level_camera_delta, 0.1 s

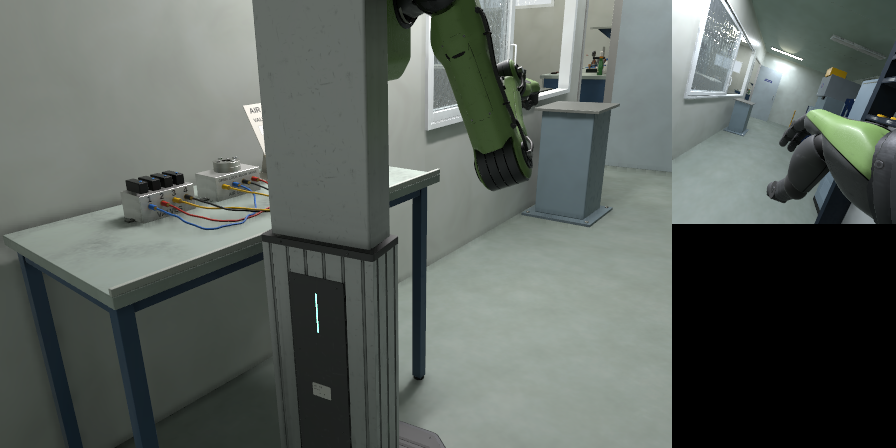R 462 208 1443, 17 82 55, 69 -50 53, 57, tips 15 11 124, 24 83 125, 6 83 125, -10 40 66. Base. Camera 1343, -1 32 95, 100 4 0

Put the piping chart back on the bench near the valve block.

R500500500500500500501t500500500i500500500m500500500r500500500 B562500501
